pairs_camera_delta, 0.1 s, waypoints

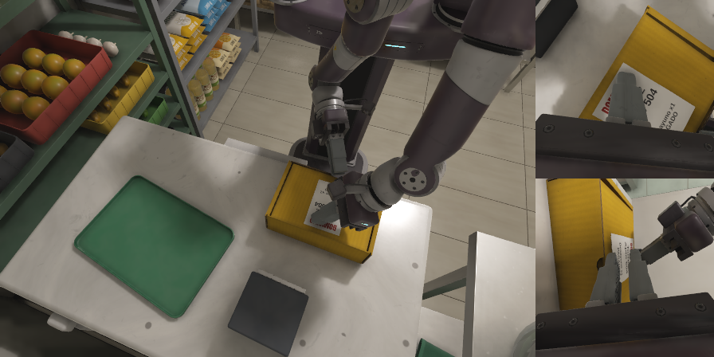R 157 -22 668, 10 97 -24, 1 -24 -97, 15. L 107 81 620, -55 42 72, -1 -87 49, 0. Base. Camera 682, -3 -49 -87

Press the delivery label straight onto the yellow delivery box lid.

R: position x=+10 y=-7 z=+23 rotation rx=+9.2 ry=-4.5 rz=-5.4 | L: position x=+0 y=+1 z=+2 rotation rx=+0.3 ry=-0.1 rz=-0.6 | base forward=+1 left=+1 turn_left=-0.1
